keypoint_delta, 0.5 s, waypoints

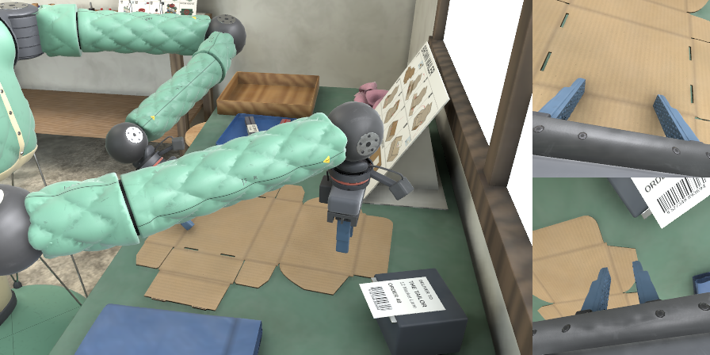R 130 533 705, 2 100 7, -30 8 -95, 32. L -159 632 939, 69 70 -19, -27 0 -96, 96. Base. Camera 650, 0 51 86, 100 1 0

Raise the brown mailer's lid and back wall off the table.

R517578502509505482482497485 L502509500497502497498503506 B500500500
